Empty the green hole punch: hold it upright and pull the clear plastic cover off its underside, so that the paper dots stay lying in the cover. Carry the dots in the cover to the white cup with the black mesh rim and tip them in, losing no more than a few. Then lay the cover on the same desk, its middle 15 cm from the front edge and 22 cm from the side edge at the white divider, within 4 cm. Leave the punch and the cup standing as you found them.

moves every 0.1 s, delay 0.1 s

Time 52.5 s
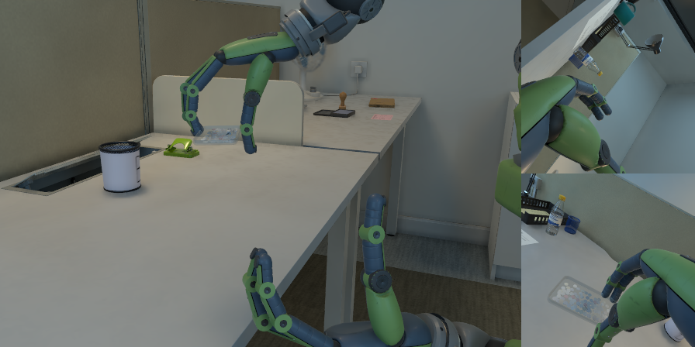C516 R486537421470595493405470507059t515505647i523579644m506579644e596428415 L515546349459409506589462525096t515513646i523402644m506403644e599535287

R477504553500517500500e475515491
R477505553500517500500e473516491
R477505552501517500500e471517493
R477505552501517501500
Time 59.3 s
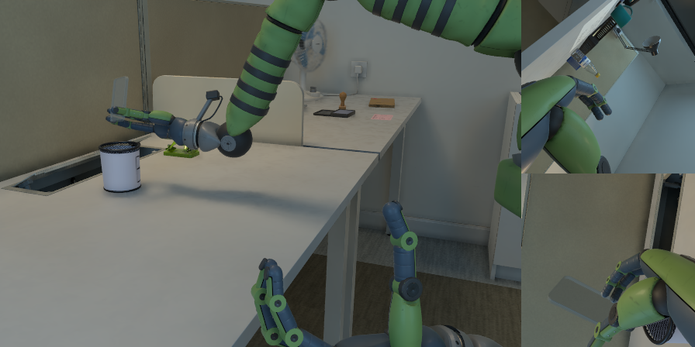C516 R425544509409477464459525588059t515506647i523580644m506580644e533473488 L516546347460409506589463525099t515516643i523402644m506403644e600535286

R510485502513502483500t501513501i498486497
R521487507510502481500
R534490512507502480500
R544493516505503479500e532454500
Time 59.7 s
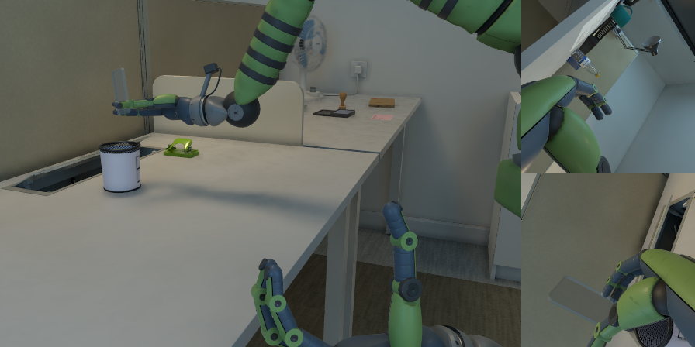C516 R431541512406503465467522592059t515505647i522580644m506580644e541458487 L516546347460409506589463525099t515516643i523402644m506403644e600535286

R549495518504503479500e534456500
R551496518503504478500
R551496519502504478500
R550496519502504478500
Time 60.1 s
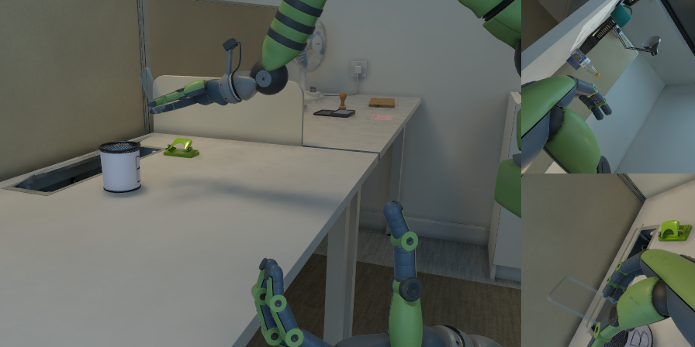C516 R448541519409530470478526594060t515505647i522580644m506580644e554443488 L516546347460409506589463525099t515516643i523402644m506403644e600535286

R550497519503503478500
R549499518503503478500
R549501519503503478500
R549503519502503479500
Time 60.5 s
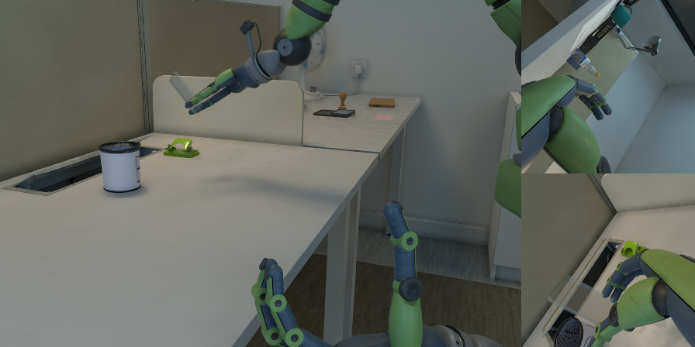C516 R467543526420554475489527596060t515505647i522580644m506580644e566432488 L516546347460409506589463525099t515516643i523402644m506403644e600535286

R548505519502503479500
R548507519503504478500
R547508518503504478500
R547510518503504478500
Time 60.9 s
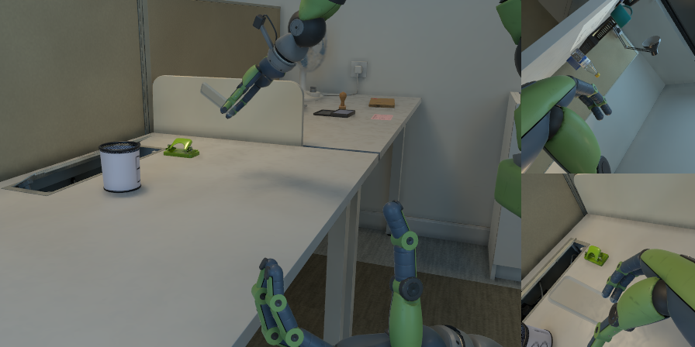C516 R485547533436574480500526597060t515505647i522580644m506580644e571427482 L516546347460409506589463525099t515516643i523402644m506403644e600535286

R548512519503504478500
R547514520503503478500
R547516520503503478500
R547518520503504478500e475515479
